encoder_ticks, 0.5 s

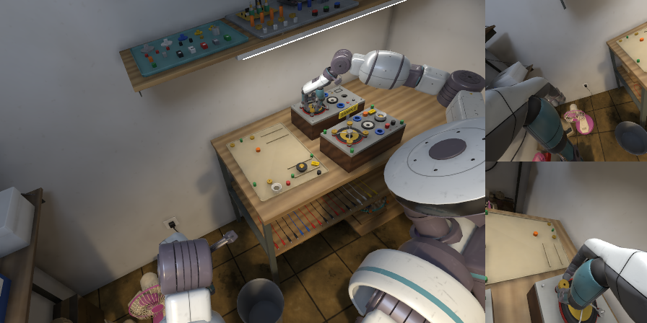R joints 131 71 -84 94 95 -64 -3, 795 -439 157, -2 1 -100, 90 44 -1, 8, tips 22 37 153, 24 76 155, 9 55 78. L joints 39 81 40 129 88 -99 33, 513 456 293, 0 0 -100, -100 0 0, 119, tips 21 14 152, 30 -130 154, 6 -130 154. Torso joints 272. Base. Camera 130 503 944, 59 -42 -69, -69 -71 -16
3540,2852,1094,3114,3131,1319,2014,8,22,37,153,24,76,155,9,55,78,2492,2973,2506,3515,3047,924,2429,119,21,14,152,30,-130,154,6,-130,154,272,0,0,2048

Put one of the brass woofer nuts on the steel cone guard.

3534,2853,1094,3115,3129,1326,2013,0,23,45,151,25,67,153,9,55,79,2492,2973,2506,3515,3047,924,2429,119,21,14,152,30,-130,154,6,-130,154,272,0,0,2048
